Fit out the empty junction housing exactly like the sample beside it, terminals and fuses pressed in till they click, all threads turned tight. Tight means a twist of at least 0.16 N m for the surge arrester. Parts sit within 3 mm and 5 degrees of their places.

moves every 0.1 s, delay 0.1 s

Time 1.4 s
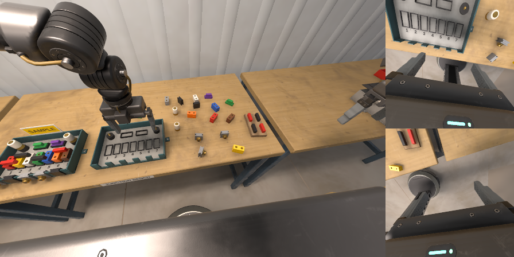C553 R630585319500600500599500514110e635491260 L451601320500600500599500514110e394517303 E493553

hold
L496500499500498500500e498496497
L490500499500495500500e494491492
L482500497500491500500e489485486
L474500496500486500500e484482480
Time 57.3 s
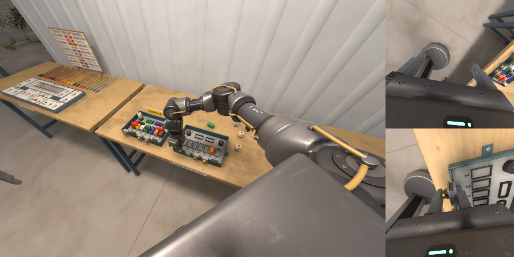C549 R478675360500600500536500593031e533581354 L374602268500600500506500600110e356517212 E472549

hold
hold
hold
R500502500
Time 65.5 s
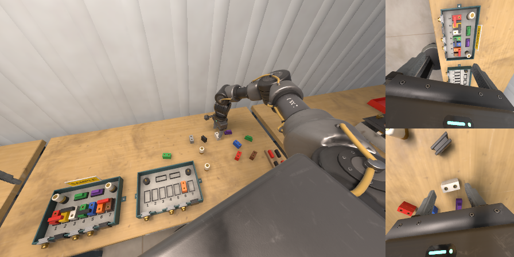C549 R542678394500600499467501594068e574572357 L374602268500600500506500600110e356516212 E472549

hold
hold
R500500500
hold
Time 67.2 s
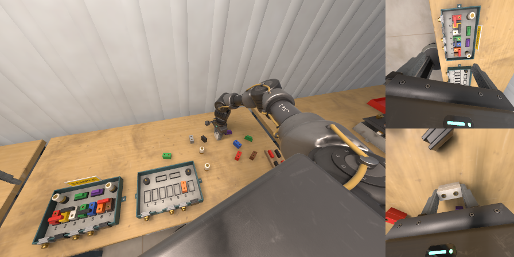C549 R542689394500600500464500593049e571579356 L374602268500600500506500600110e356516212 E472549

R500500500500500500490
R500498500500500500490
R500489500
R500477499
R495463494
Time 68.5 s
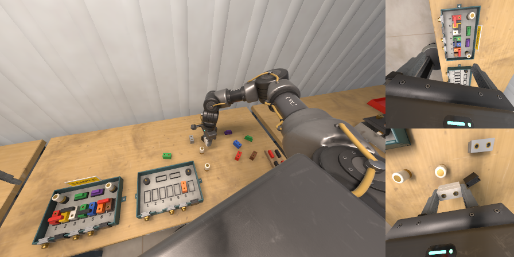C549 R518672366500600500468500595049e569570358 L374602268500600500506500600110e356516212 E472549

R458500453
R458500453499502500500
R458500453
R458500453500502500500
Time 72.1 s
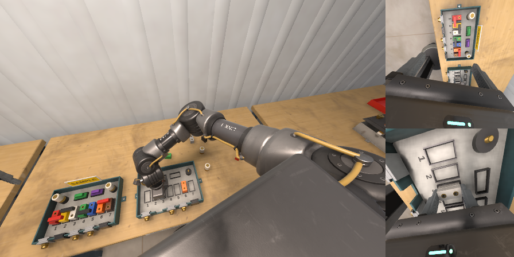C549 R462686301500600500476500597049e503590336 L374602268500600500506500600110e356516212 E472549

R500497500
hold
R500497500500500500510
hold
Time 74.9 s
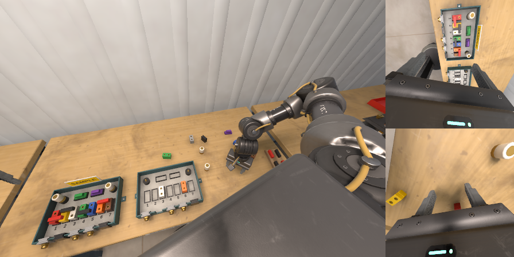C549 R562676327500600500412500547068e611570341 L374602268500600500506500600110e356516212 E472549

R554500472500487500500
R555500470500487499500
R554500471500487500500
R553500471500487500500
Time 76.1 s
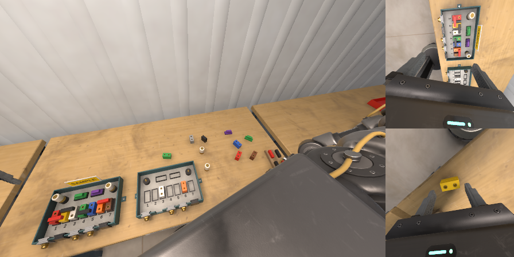C549 R598678308500600500402500518068e640559310 L374602268500600500506500600110e356516212 E472549

hold
R499510501
R499520501
R500526500
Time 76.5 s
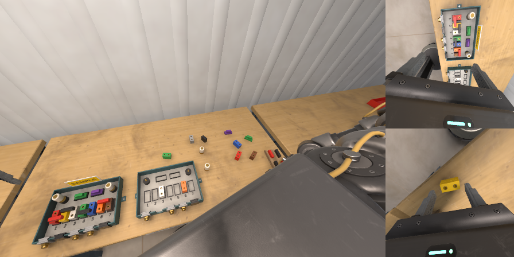C548 R598682308500600500402500518068e638562313 L374602268500600500506500600110e356516212 E472549

R500524500
R500515499
hold
hold
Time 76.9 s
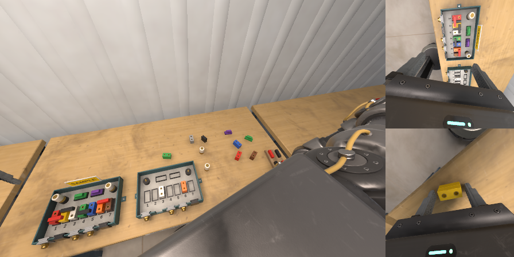C549 R598689308500600500402500518068e634566317 L374602268500600500506500600110e356516212 E472549

R499500500500500500460
R499500501500500500460
R500500501500500500460
R500500500500500500460
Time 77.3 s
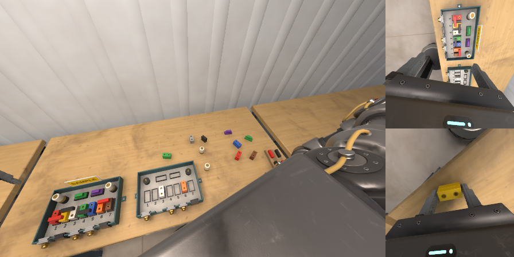C549 R598689308500600500402500518050e634566318 L374602268500600500506500600110e356516212 E472549

R500500500500500500490
R500500500500500500490
R500498500500500500490
R500490500
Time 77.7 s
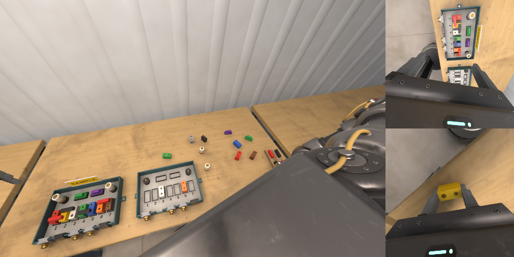C549 R598689308500600500402500518049e634566318 L374602268500600500506500600110e356516212 E472549

R499479500
R495465502500501500500
R489458505500503500500
R474467514500506500500
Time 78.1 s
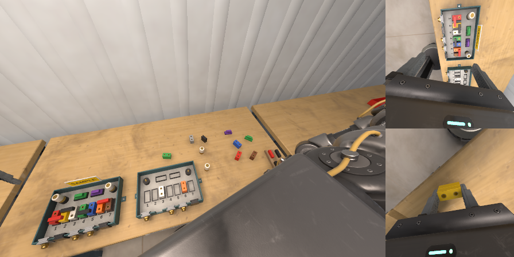C549 R596677309500600500402500520049e639560310 L374602268500600500506500600110e356516212 E472549

R459483522500509500500
R449495528500511499500
R446499529500511499500e461528551
R445500527500512500500
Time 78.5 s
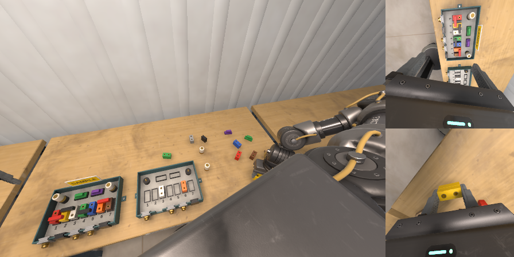C549 R578672318500600500405500533049e629566324 L374602268500600500506500600110e356516212 E472549

R445500523499512500500
R445500521500512500500
R444500520500512500500
R443500519500513500500
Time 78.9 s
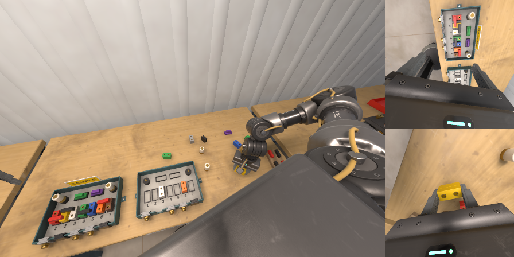C548 R556673327500600500412500548049e609575342 L374602268500600500506500600110e356516212 E472549

R443500518500513500500e440508533
R443500514500513500500
R442499511501513500500
R442499507501513500500
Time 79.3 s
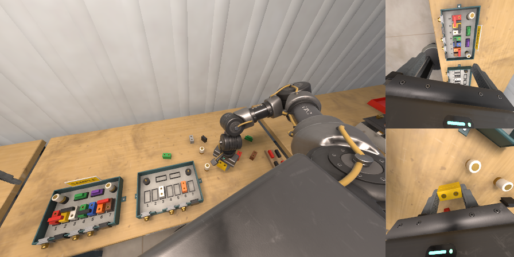C549 R534673333500600500422500562049e586579352 L374602268500600500506500600110e356516212 E472549

R441499504500513500500
R441500499500513500500e434497513
R442500495500513500500e434495509
R442500490500513500500e435497504
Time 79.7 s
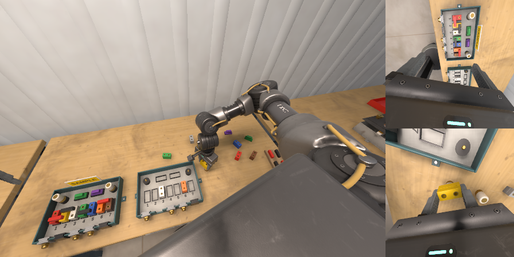C549 R510673333500600500434500575049e560579357 L374602268500600500506500600110e356516212 E472549

R444499484500513500500e436496499
R446499478500513501500e436496494
R448499473501512501500e438500489
R449500469500512500500e437498485
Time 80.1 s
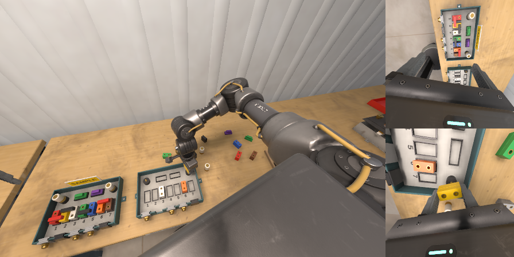C549 R489673325500600500448500586049e535578355 L374602268500600500506500600110e356516212 E472549

R451499467500511500500e440497482
R452499467500511500500e445501478
R452500466500511500500e447499475
R451500466500511501500e446495471
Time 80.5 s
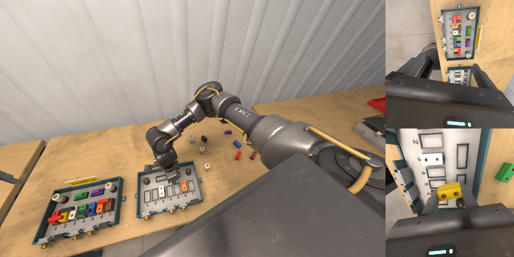C549 R470673312500600500462500593049e512578346 L374602268500600500506500600110e356516212 E472549

R453501468500511501500e452498470
R462508473500509501500e464508472
R472517480500506500500e474514475
R484522489500504500500
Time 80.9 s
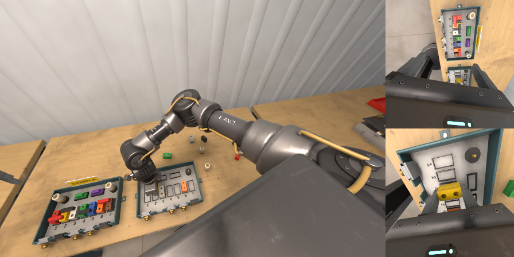C548 R454676301500600500474500597049e496580335 L374602268500600500506500600110e356516212 E472549

R493521496
R500515500
R501508501
hold
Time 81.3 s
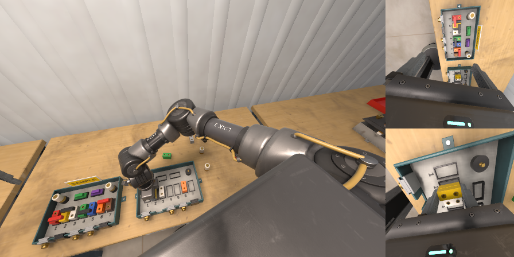C549 R452682299500600500476500597049e494584332 L374602268500600500506500600110e356516212 E472549

hold
hold
R500503499
R500505500
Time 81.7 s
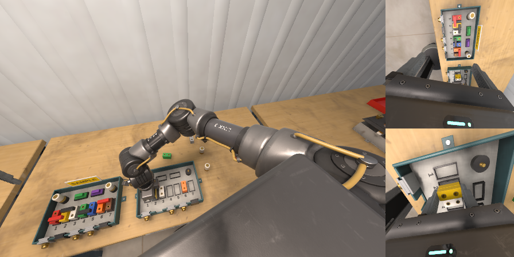C549 R452682300500600500476500597049e495585332 L374602268500600500506500600110e356516212 E472549

R500507500
R500508500
R500511499
R501514500
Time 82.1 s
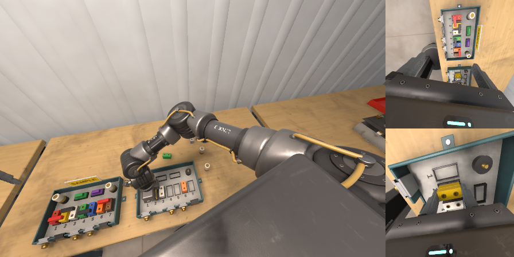C549 R452686299500600500476500597049e495587331 L374602268500600500506500600110e356516212 E472549

R500515500
R500515500
R500515500
hold
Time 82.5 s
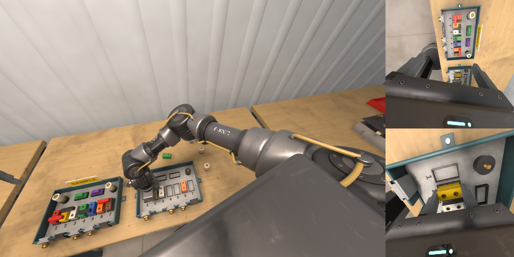C548 R451687300500600500476500597049e493588331 L374602268500600500506500600110e355517213 E471549

hold
hold
hold
R500507500
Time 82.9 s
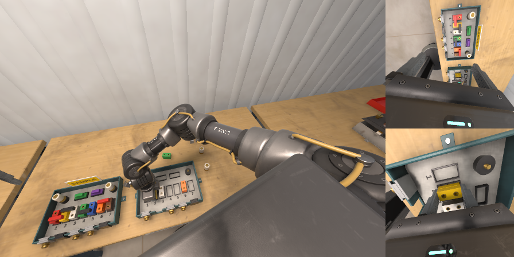C548 R451687300500600500476500597049e494588331 L374602268500600500506500600110e355517213 E472549

R500500500
R500498500
hold
hold
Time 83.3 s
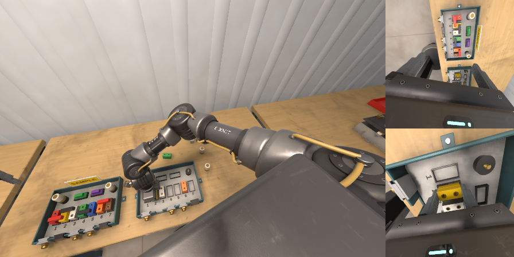C549 R452687299500600500476500597049e495588331 L374602268500600500506500600110e356516212 E472549

hold
hold
R500498500500500500510
hold
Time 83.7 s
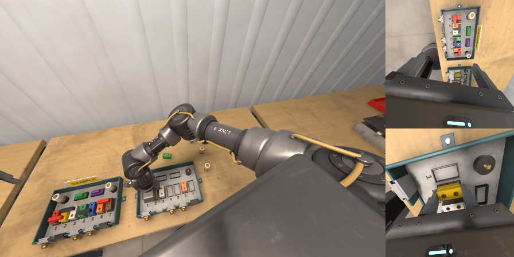C549 R452687299500600500476500597050e495588331 L374602268500600500506500600110e356516212 E472549

hold
hold
R501494500
R501485500
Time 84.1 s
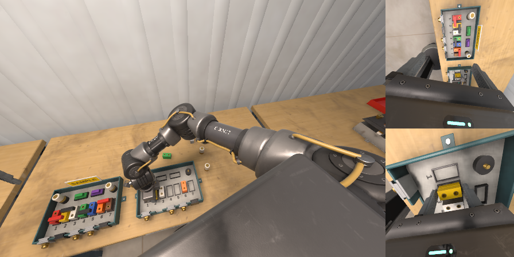C549 R452686299500600500476500597059e495587331 L374602268500600500506500600110e356516212 E472549

R509477505500499500500e506482513
R522475514500498500500e518480523
R537481524500497500509e531482531
R546491529499496500500e541488533
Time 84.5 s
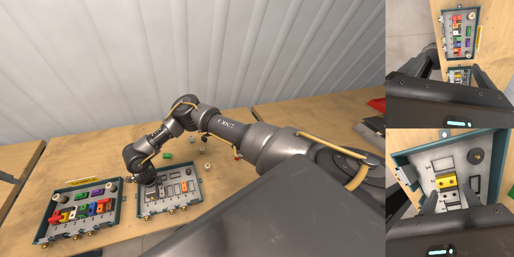C548 R460677304500600500474499596060e501580339 L374602268500600500506500600110e356517212 E472549

R551498532499495500500
R553500533500495500500
R552500532500495500500
R552500532500496499500
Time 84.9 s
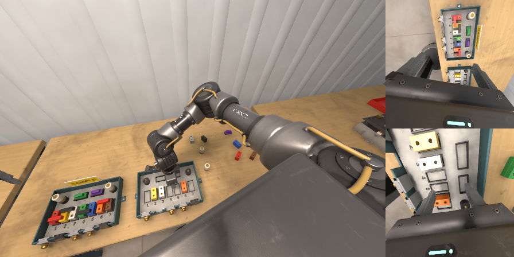C549 R479676317499600500467500594068e521577351 L374602268500600500506500600110e356516212 E472549

R551500532500496499500e555492519
R551500532500495500500e556489516
R552501533500495500500e558488513
R552501532500495500500
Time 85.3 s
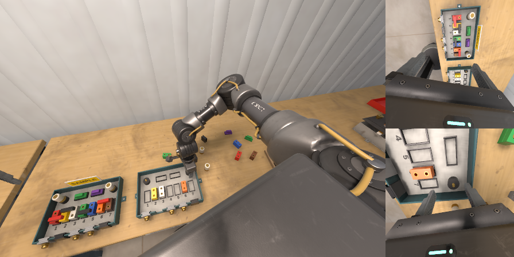C549 R499676330500600500461500592068e543574358 L374602268500600500506500600110e356516212 E472549

R552500532500496500500
R552500532500496500500
R551500532500496500500
R551500532500495500500e553489494
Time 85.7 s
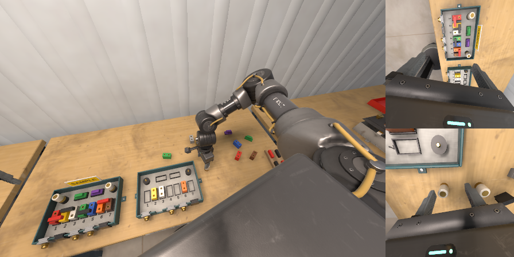C549 R520676343500600500456500590068e567570359 L374602268500600500506500600110e356516212 E472549

R551500532500495500500e549487492
R551500533500495500500e549493488
R551500532500496500500e550500484
R552500532500496499500e547498483
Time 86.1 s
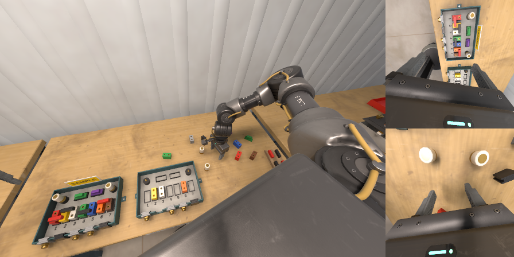C549 R540676356500600499450500587068e587567354 L374602268500600500506500600110e356516212 E472549

R552500532501495500500e537494485
R551499533501495500500
R550500532500495500500
R549500531500496500500e525501486
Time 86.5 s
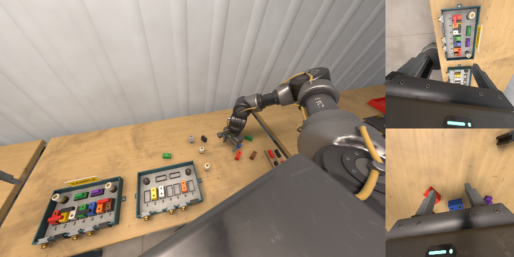C549 R559676369500600499445500583068e600565349 L374602268500600500506500600110e356516212 E472549

R542502526501496500500e517504490
R530506518e508505495
R517507511e503503498
R508506505500499499500e499504500
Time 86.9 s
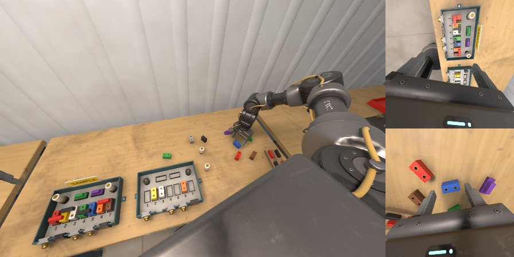C549 R572678377499600500442500581068e605566346 L374602268500600500506500600110e355517212 E472549

R502502502
R500500501500500500500
hold
hold
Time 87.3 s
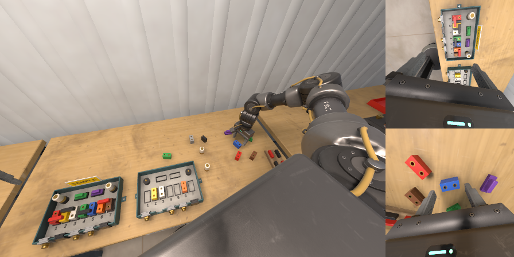C549 R573679377500600500441500581068e605567346 L374602268500600500506500600110e356517212 E472549

hold
R500510499
R499520499
R500526499
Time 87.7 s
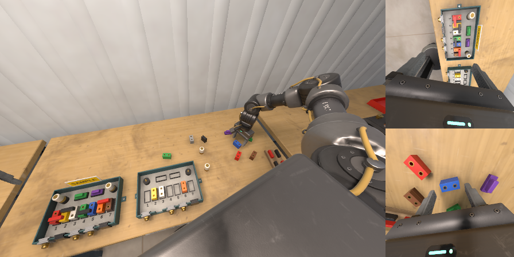C549 R573683377500600500441500581068e604569346 L374602268500600500506500600110e356517212 E472549

R499524501
R500515501
R500506500
hold
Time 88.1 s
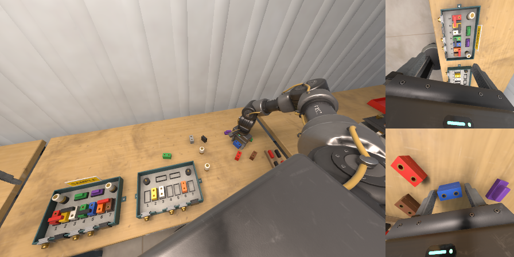C549 R573689377500600500441500581068e601573347 L374602268500600500506500600110e356517212 E472549

R500500499500500500460
R500500499500500500460
R500500500500500500460
R500500500500500500460
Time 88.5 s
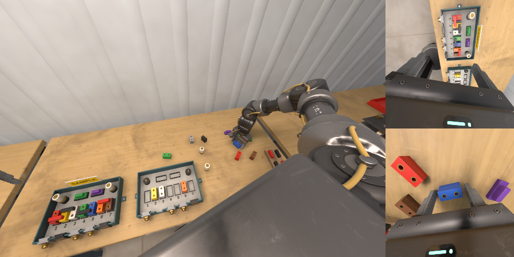C549 R573689377500600500441500581053e601573347 L374602268500600500506500600110e356517212 E472549

R500500500500500500460
R500500500500500500490
R500498500500500500490
R500489500500500500490
R499478500
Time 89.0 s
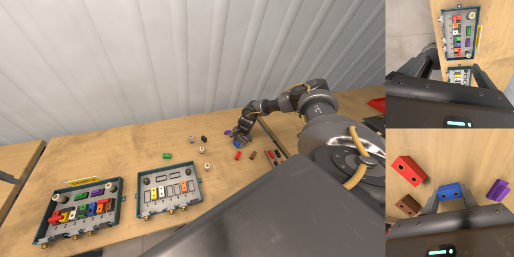C549 R573688377500600500441500581049e602573347 L374602268500600500506500600110e356517212 E472549

R495464496
R488457491500501500500
R474467480500503500500e503483501
R461484470500505500500
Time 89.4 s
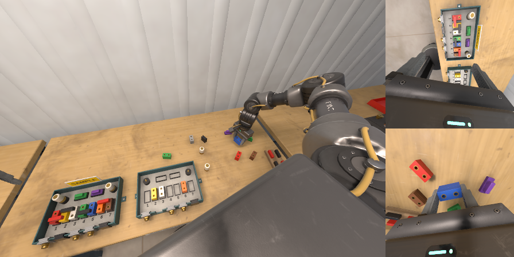C549 R568674374500600500443499582049e606565345 L374602268500600500506500600110e356517212 E472549

R453496465499505500500
R450499464499505500500
R451500463499506500500
R451500463500506500500e465508516
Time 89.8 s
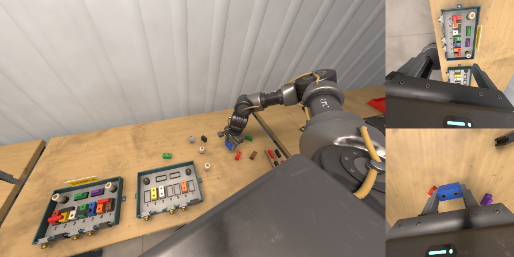C549 R550672359500600500449500586049e598567350 L374602268500600500506500600110e356516212 E472549

R452500463500506500500e461509516
R451500463500506500500e454510516
R452500464500506500500e451511514
R452499465500505500500e448509513
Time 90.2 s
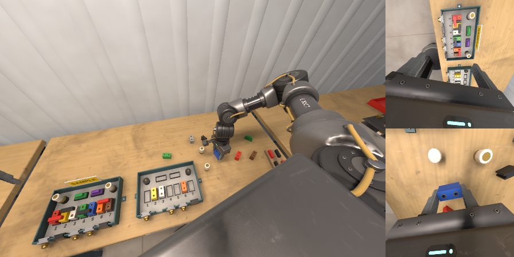C549 R531673345500600501456500590049e581570356 L374602268500600500506500600110e356516212 E472549

R451499463499505500500
R452500463499506500500
R451500463499506500500
R452500464500506500500
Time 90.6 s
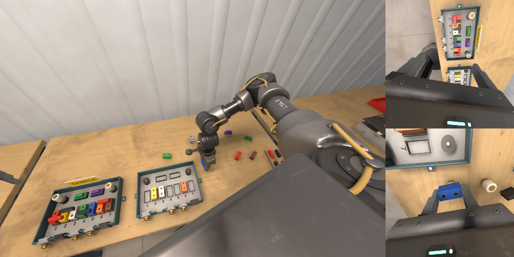C549 R512673330500600500463500593049e558575358 L374602268500600500506500600110e356516212 E472549

R452500464500506500500e435509494
R451500463500506500500e434508490
R452499464500505500500e435505486
R454501465500505501500e436499482
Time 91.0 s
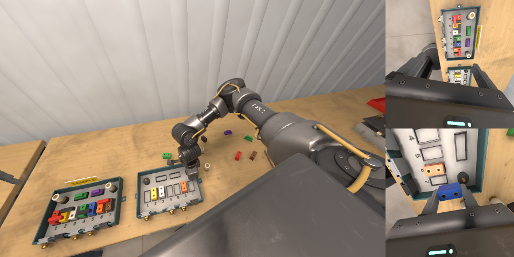C549 R493673316500600500470500595049e532579355 L374602268500600500506500600110e356516212 E472549

R460508470500505501500e446501481
R471516478500504500500
R484522487
R494521495
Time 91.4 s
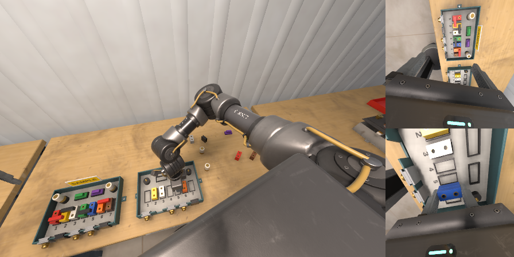C548 R481678307501600500476500597049e516582348 L374602268500600500506500600110e356517212 E472549

R499516499
R500508500
hold
hold
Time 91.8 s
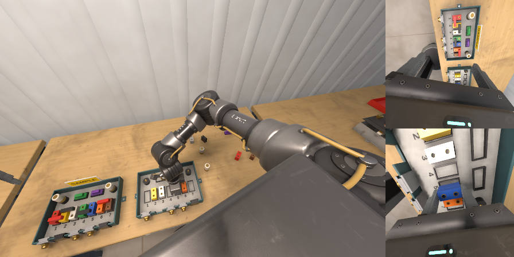C549 R480682306500600500475500597049e516585346 L374602268500600500506500600110e356517212 E472549

R500500500
hold
hold
hold
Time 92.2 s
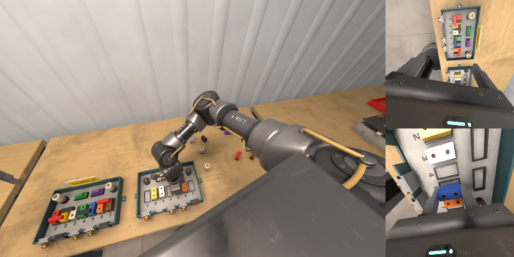C549 R480682306500600500475500597049e516585346 L374602268500600500506500600110e356517212 E472549

R500502500
R500504500
R500506500
R500508500
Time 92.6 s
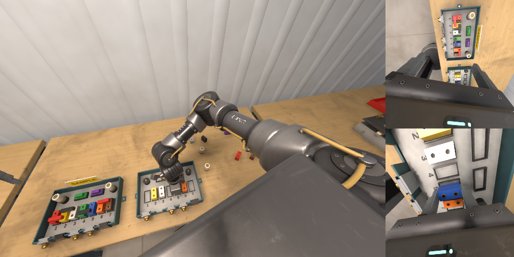C549 R480684306500600500475500597049e516586346 L374602268500600500506500600110e356517212 E472549

R501511500
R501514500
R500514500
R501514500
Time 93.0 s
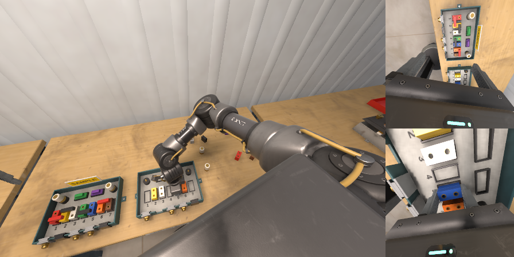C548 R480687306500600500475500597049e517589346 L374602268500600500506500600110e356517212 E472549

R501515500
hold
hold
hold
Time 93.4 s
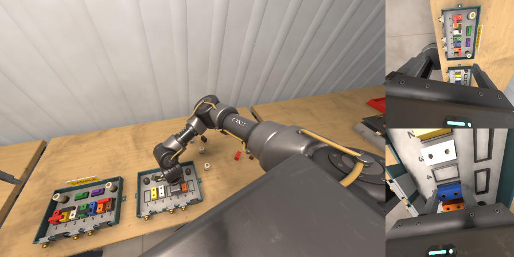C548 R479687307500600500475500597049e517589346 L374602268500600500506500600110e355517213 E472549

hold
R501506500
R501499500
R501498500
hold
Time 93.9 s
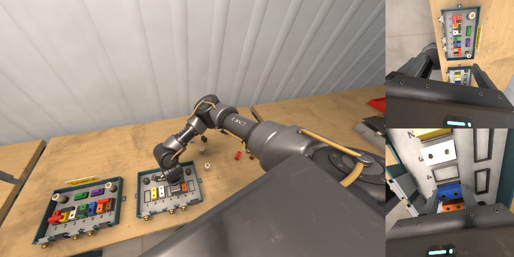C549 R480687306500600500475500597049e517589345 L374602268500600500506500600110e356516211 E472549

hold
hold
hold
R501498500500500500510
